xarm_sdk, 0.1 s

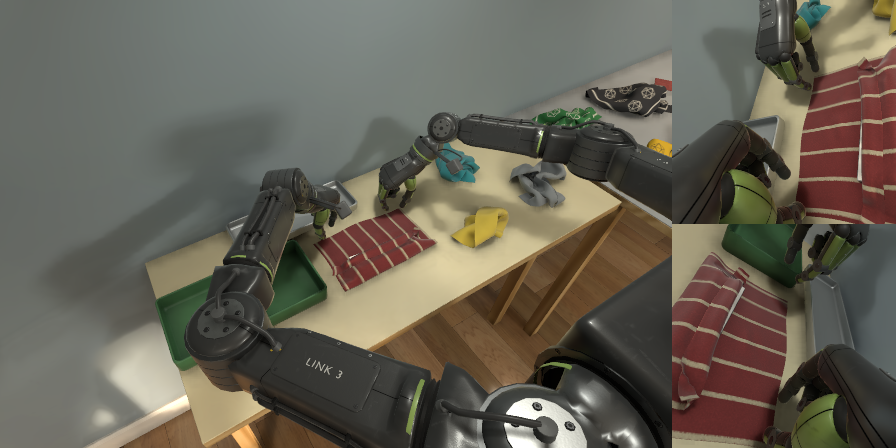R 599 -74 814, -1 1 -100, 28 96 1, 14, tips 15 26 124, 15 67 125, 7 44 74, -10 40 66, -21 39 59. L 582 125 861, -1 0 -100, -54 84 1, 14, tips 15 -26 125, 15 -67 125, 6 -44 74, -10 -40 66, -22 -39 60. Base. Camera 53 390 1515, 59 -32 -74, -50 -87 -2
right.set_servo_cartesian([599.3, -74.5, 814.0, 179.7, -0.8, 163.6])
right.set_gripper_position(125)
right.move_thumb(14.5, 26.2, 124.1)
right.move_index(15.0, 67.1, 125.0)
right.move_middle(6.6, 43.5, 74.3)
right.move_ring(-9.7, 40.5, 65.7)
right.move_little(-21.4, 39.2, 59.3)
left.set_servo_cartesian([581.5, 125.3, 861.2, 179.6, -0.3, -147.4])
left.set_gripper_position(121)
left.move_thumb(15.1, -26.4, 124.6)
left.move_index(15.4, -66.7, 125.3)
left.move_middle(6.3, -43.6, 74.3)
left.move_ring(-10.0, -40.1, 66.1)
left.move_little(-21.7, -39.3, 59.7)
base.move(0.0, 0.0, 0.0)

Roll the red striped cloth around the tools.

right.set_servo_cartesian([599.4, -74.4, 813.1, 179.7, -0.9, 164.6])
right.set_gripper_position(127)
right.move_thumb(14.6, 25.9, 124.2)
right.move_index(14.5, 66.7, 125.0)
right.move_middle(6.5, 43.5, 74.4)
right.move_ring(-9.8, 40.5, 65.8)
right.move_little(-20.7, 39.3, 58.9)
left.set_servo_cartesian([587.3, 123.4, 854.8, 179.6, -0.4, -151.6])
left.set_gripper_position(123)
left.move_thumb(15.2, -26.6, 124.7)
left.move_index(15.3, -66.9, 125.3)
left.move_middle(6.3, -43.5, 74.2)
left.move_ring(-10.0, -40.1, 66.2)
left.move_little(-21.6, -39.3, 59.8)
base.move(0.0, 0.1, 0.0)
